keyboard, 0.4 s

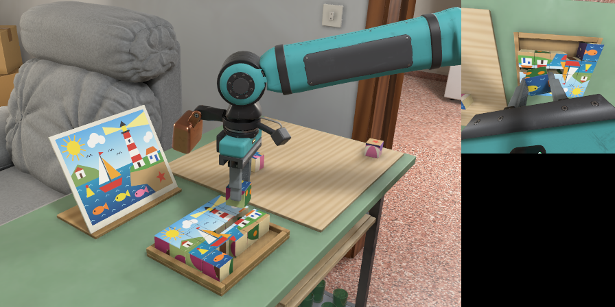R 23 459 831, 0 100 1, -36 1 -93, 39. Camera 577, 0 42 91, 100 -1 0

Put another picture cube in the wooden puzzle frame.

> d7 f11 s59 e10 x6
